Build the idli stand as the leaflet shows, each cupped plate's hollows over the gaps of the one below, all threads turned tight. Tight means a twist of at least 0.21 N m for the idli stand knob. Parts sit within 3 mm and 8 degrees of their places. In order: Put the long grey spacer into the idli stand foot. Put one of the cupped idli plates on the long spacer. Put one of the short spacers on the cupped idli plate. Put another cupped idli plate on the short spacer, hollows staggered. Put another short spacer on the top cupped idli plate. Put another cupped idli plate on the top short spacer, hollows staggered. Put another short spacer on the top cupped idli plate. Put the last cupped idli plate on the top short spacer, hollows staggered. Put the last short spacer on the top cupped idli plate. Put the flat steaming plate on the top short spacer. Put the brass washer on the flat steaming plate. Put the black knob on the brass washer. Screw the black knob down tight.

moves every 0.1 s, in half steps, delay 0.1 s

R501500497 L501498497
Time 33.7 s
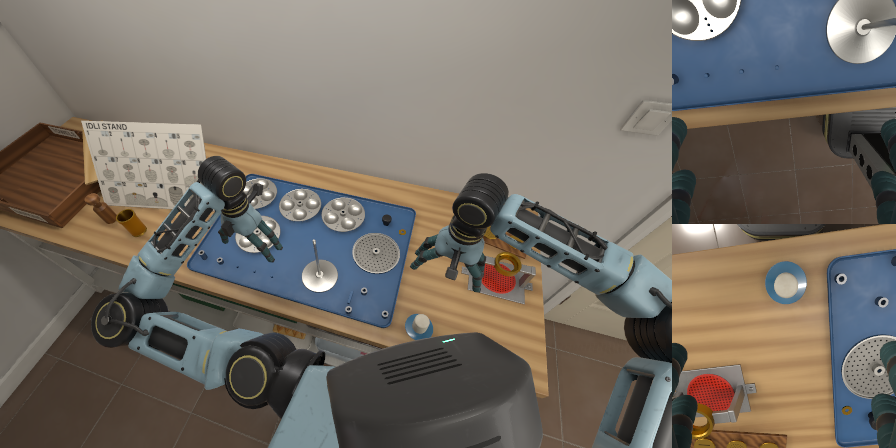C554 R550656331500600500409500543112t519434631i519566631m481566631r481434631e606612280 L439664356500600500591500458111t519566631i519434631m481434631r481566631e398642301

R506498500501502502500
R528494506497512508500
R567488517493530516500
R620484526487552527500
R676482528481574540500
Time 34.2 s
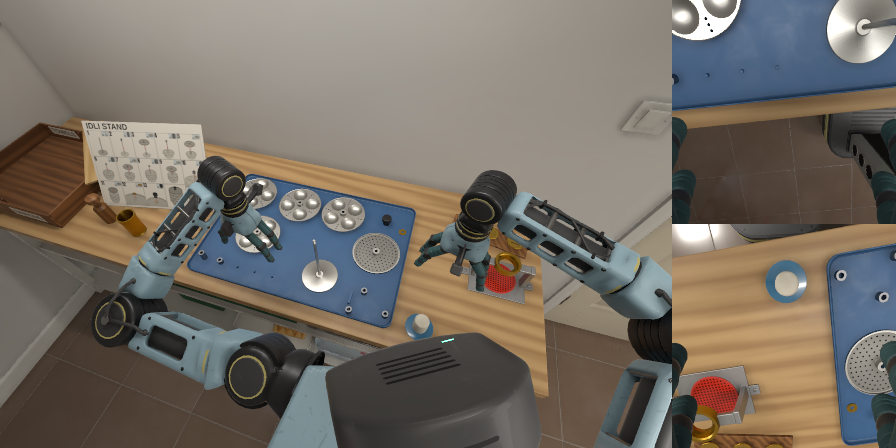C554 R554655332496600498412498548112t519434631i519566631m481566631r481434631e609613278 L439664356500600500591500458111t519566631i519434631m481434631r481566631e398642301

R730486517477594552500e595544420
R776496493476608559500e601552396
R806510458475616563500e596558379
R819522414477620567500e585562359
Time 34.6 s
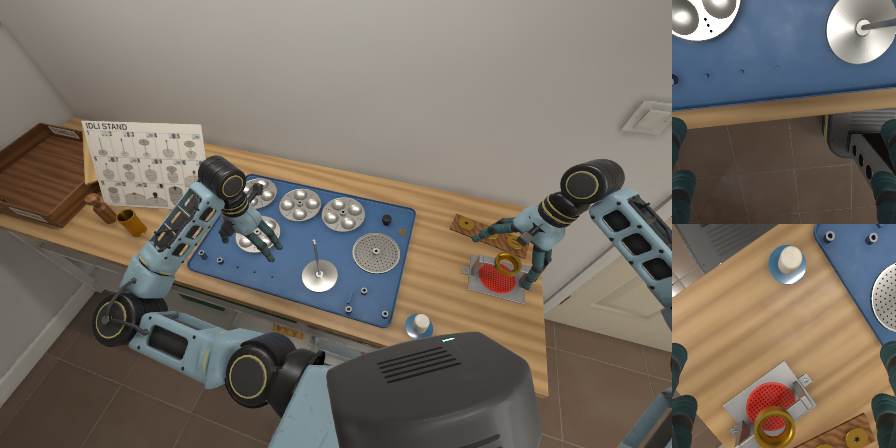C554 R587653336468594496448486584112t519434631i519566631m481566631r481434631e624621266 L439664357500600500591499458111t519566631i519434631m481434631r481566631e398642301

R811532372480618564500e567558353
R784536342486612557500e548552354
R740536329489600549500e533542369
R685528337494582539500
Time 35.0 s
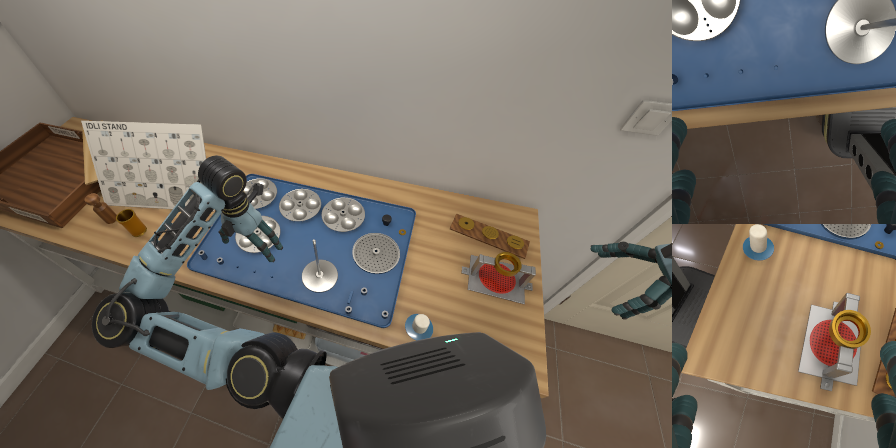C554 R638657319438576519518490598112t519434631i519566631m481566631r481434631e636630242 L439664356500600500591500458111t519566631i519434631m481434631r481566631e398642301

R629520368496560527500
R576512414497536514500
R534506456498518505500
hold
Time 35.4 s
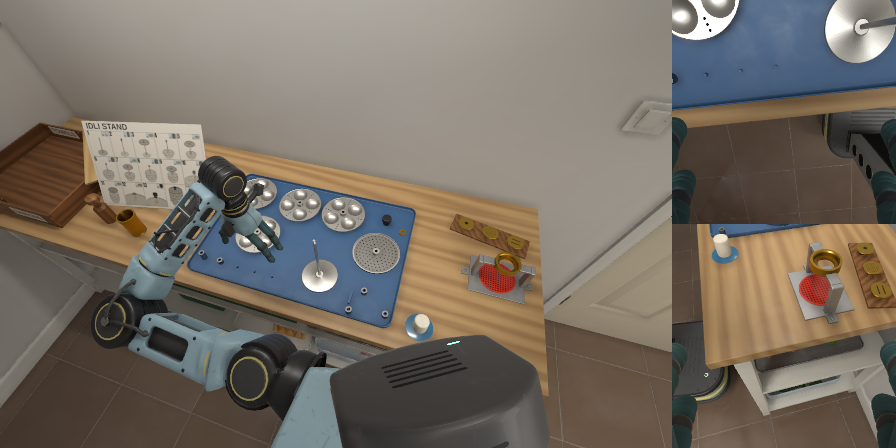C554 R663660296437565543555499583112t519434631i519566631m481566631r481434631e638635226 L439664356500600500591500458111t519566631i519434631m481434631r481566631e398641301

hold
hold
hold
hold
hold
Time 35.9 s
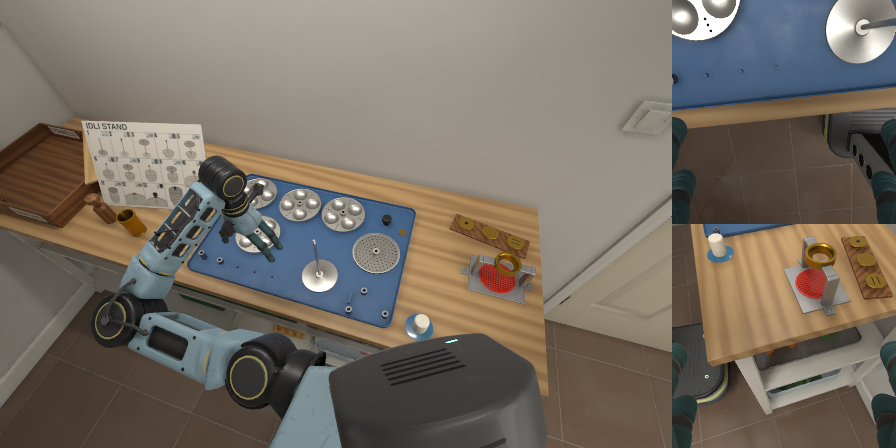C554 R665661294438565544558500582112t519434631i519566631m481566631r481434631e638635225 L439664356500600500591500458111t519566631i519434631m481434631r481566631e398641301

R497498499
hold
R497498497
hold
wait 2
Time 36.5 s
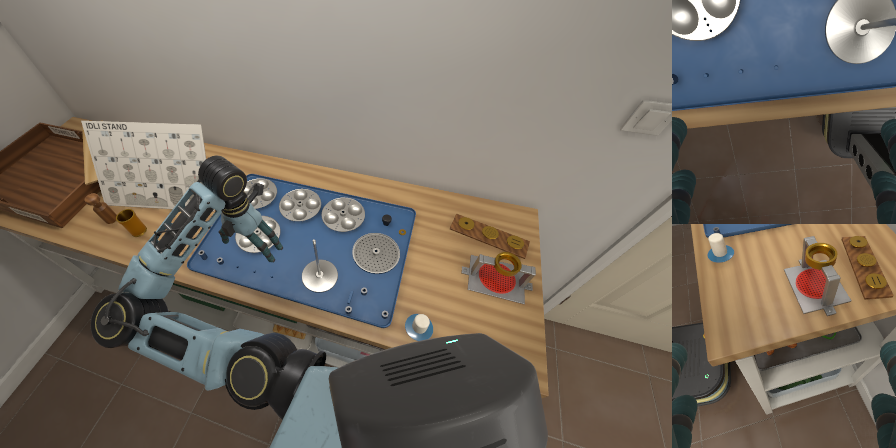C554 R665661294438565544558500582112t519434631i519566631m481566631r481434631e638635225 L439664356500600500591500458111t519566631i519434631m481434631r481566631e398641301

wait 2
L500504504502502495500
L500510511505504490500e502514499
L500518522507506484500e501524497
L503526531510508477500e503534497
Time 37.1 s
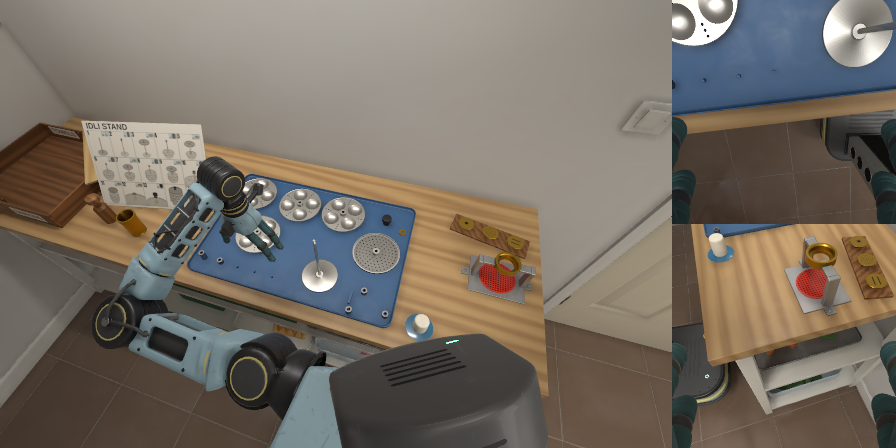C554 R665661294438565544558500582112t519434631i519566631m481566631r481434631e638635225 L440665358505600501590496456111t519566631i519434631m481434631r481566631e398643300

L508534542512510471500e502540495
L516540552517514466500e508552499
L529546562521518462500e512558504
L545548571527524459500e520566512
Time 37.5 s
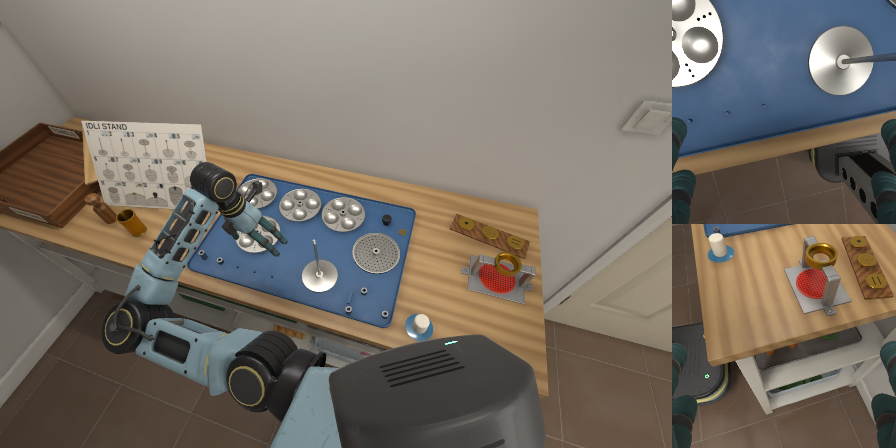C554 R665661294438565544558500582112t519434631i519566631m481566631r481434631e638635225 L442671365520598507586486450111t519566631i519434631m481434631r481566631e398648300

L561550579531528460500e528570521
L580546585534530461500e537572533
L601540587537534462500e545570543
L617532585540536465500e552564551
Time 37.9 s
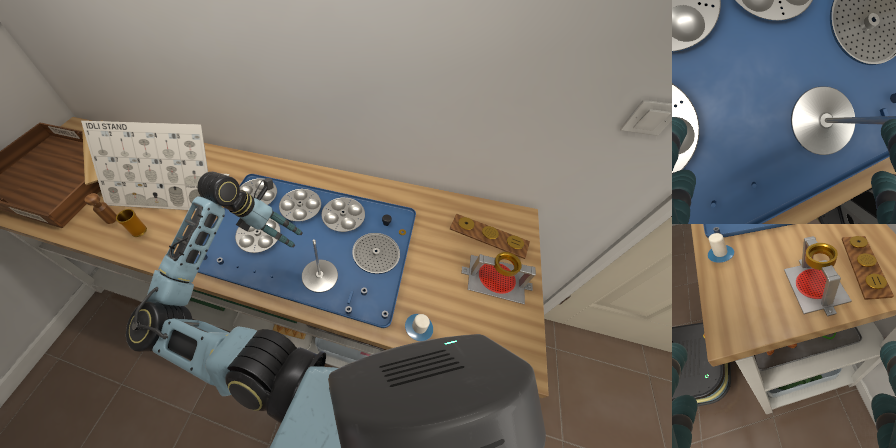C554 R665661294438565544558500582112t519434631i519566631m481566631r481434631e638635225 L455680380546587517570476432111t519566631i519434631m481434631r481566631e404662305

R499498498 L630518580542536471500e559554557
L634506574544536474500e559544558
L635494565543534479500e559532558
L626488554541532484500e556520555
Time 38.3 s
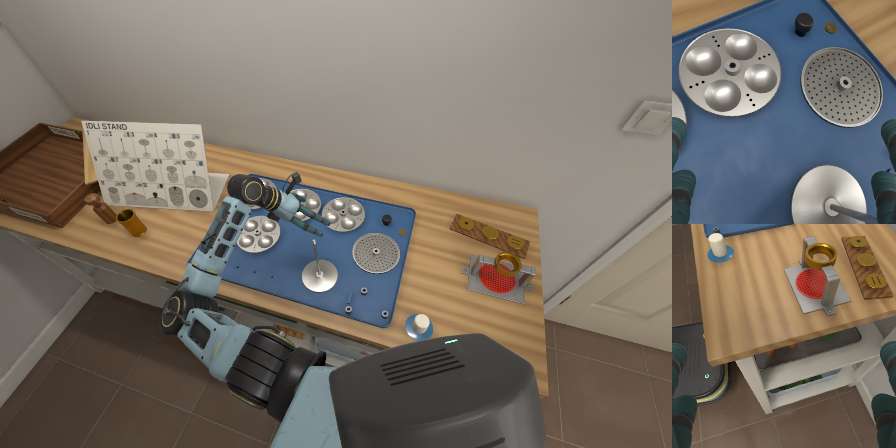C554 R665661294438565544558500582112t519434631i519566631m481566631r481434631e638635225 L475682392562575523553482417111t519566631i519434631m481434631r481566631e411668312

L611482542536526488500e549510548
L589482530529522493500e539504539
L564484520521516494500e528502528
L539490511514510497500
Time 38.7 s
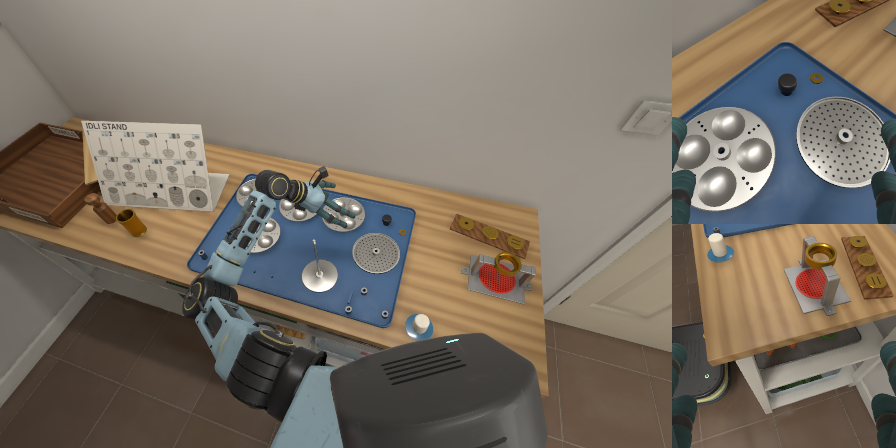C554 R665661294438565544558500582112t519434631i519566631m481566631r481434631e638635225 L494679399570566527538497407111t519566631i519434631m481434631r481566631e421670322

L519494503507504497500
hold
hold
hold
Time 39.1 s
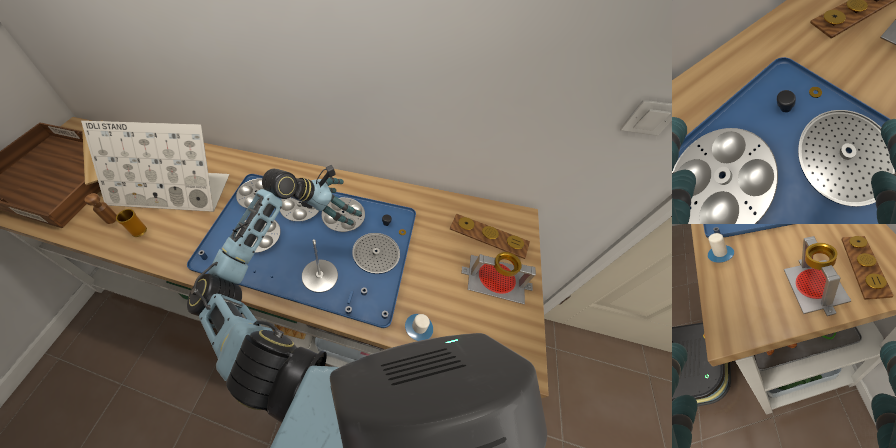C554 R665661294438565544558500582112t519434631i519566631m481566631r481434631e638635225 L497678400571565527536500407111t519566631i519434631m481434631r481566631e422670323

hold
hold
hold
L497498497
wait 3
B500502502
B500509508
B500521518
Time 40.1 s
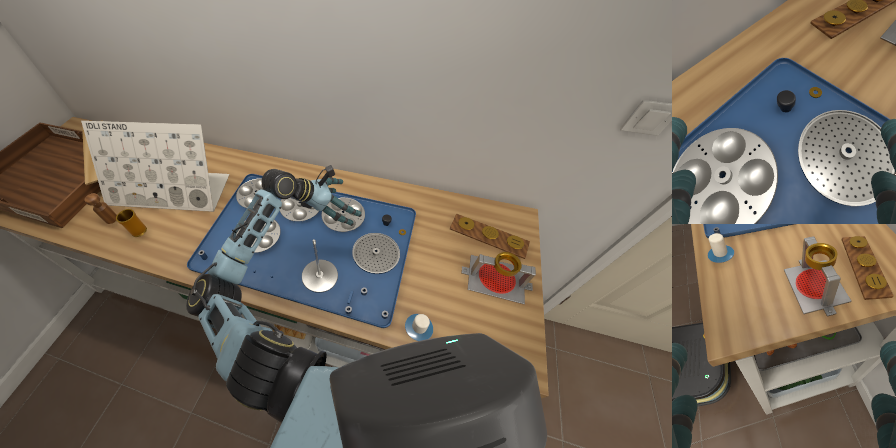C554 R665661294437565544557500582112t519434631i519566631m481566631r481434631e638635225 L496678400571565528536500407111t519566631i519434631m481434631r481566631e421670322

L490502502 B500534528
B499545537
B499553543
B498559548
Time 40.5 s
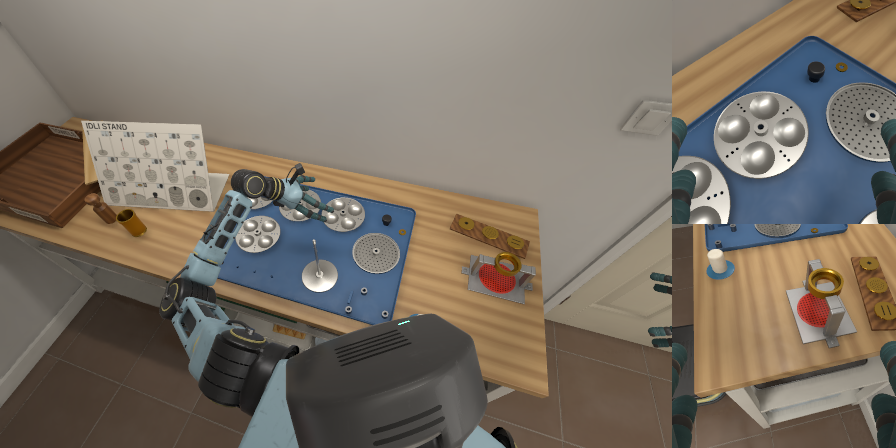C554 R647661312434564539551500586112t519434631i519566631m481566631r481434631e626635240 L471678404569565533544500410111t519566631i519434631m481434631r481566631e402670320

B498562551
B498561551
B498558549
B498554545
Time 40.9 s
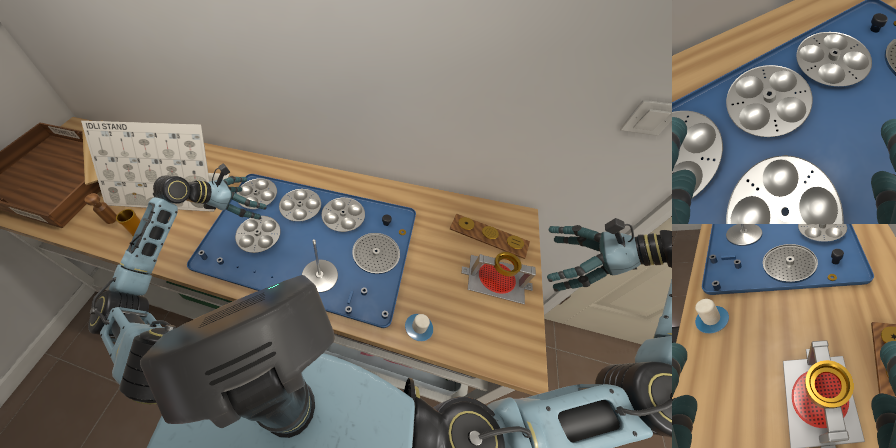C554 R609660342429565528537500593112t519434631i519566631m481566631r481434631e599635268 L420679406563564543557500418111t519566631i519434631m481434631r481566631e365670313

B499547539
B499537531
B500525521
B500512511
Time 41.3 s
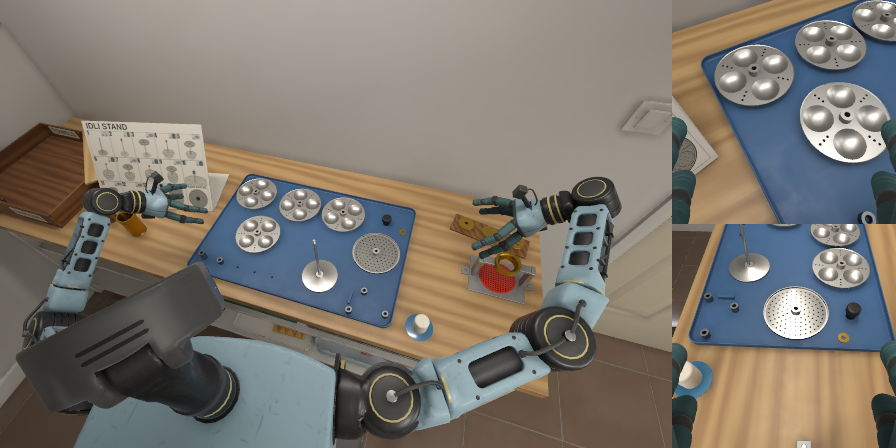C554 R575660362427565519525500597112t519434631i519566631m481566631r481434631e575635287 L380679402558564551566499425111t519566631i519434631m481434631r481566631e338670303

hold
hold
hold
hold
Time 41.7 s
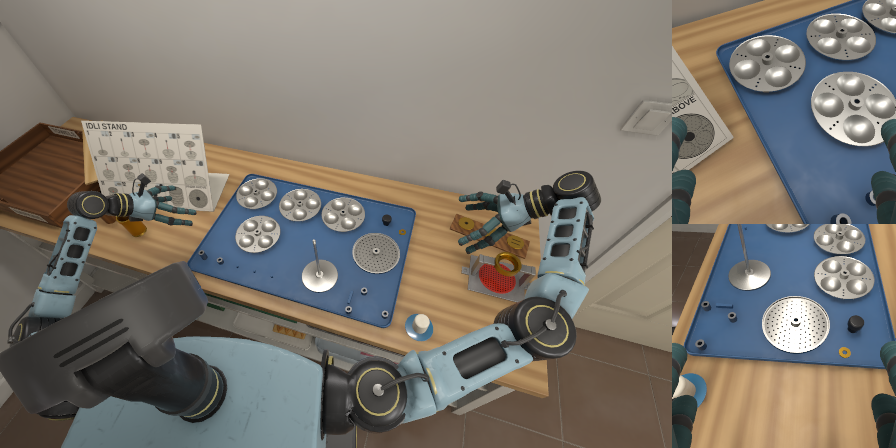C554 R571661364426565518524500597112t519434631i519566631m481566631r481434631e571635290 L376678401556564552568500426111t519566631i519434631m481434631r481566631e334670301

hold
hold
hold
hold
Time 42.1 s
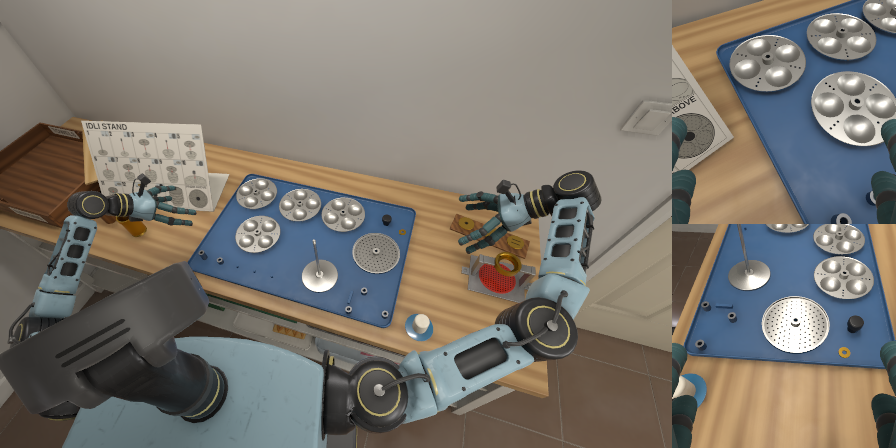C554 R571660364426565518524500597112t519434631i519566631m481566631r481434631e571635290 L375678401556564552568500426111t519566631i519434631m481434631r481566631e334670301

L506512487t500493500i500507500m500507500r500493500
L509526479502500499500t500488500i500512500m500512500r500488500
L512536471t500488500i500512500m500512500r500488500
L514538469504500499500t500489500i500511500m500511500r500489500
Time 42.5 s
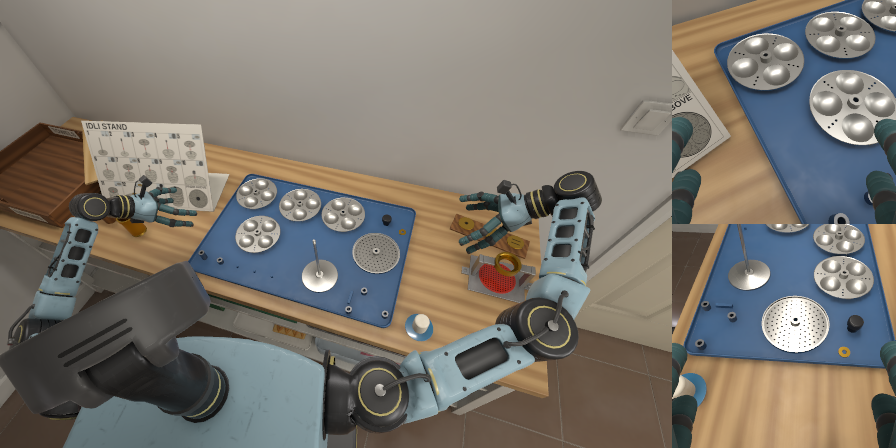C554 R571661364426565518524500597112t519434631i519566631m481566631r481434631e571635290 L376680399556564552568500426103t519559631i519440631m481440631r481560631e334671300

L515540468t500489500i500511500m500511500r500489500
L515540468501502497500t500489500i500511500m500511500r500489500
L514540471501502497500t500489500i500511500m500511500r500489500
L514542471t500489500i500511500m500511500r500489500
